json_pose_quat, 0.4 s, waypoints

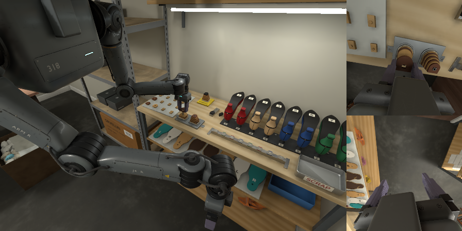R 584 -90 115, 0 0 -100, 0 -100 0, 94. L 284 489 89, 0 0 -100, 96 -27 0, 43. Base. Camera 577 -374 699, -32 75 -59, 93 36 -4
{"right": {"position": [0.584, -0.090, 0.115], "rotation": [0.000, 1.000, 0.000, 0.000], "gripper": 0.094}, "left": {"position": [0.284, 0.489, 0.089], "rotation": [0.001, -0.798, -0.603, 0.000], "gripper": 0.043}, "base": [0.000, 0.000, 0.000]}

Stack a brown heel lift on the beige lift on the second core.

{"left": {"position": [0.284, 0.489, 0.080], "rotation": [0.000, -0.798, -0.603, 0.000], "gripper": 0.033}, "base": [0.000, 0.000, -0.001]}
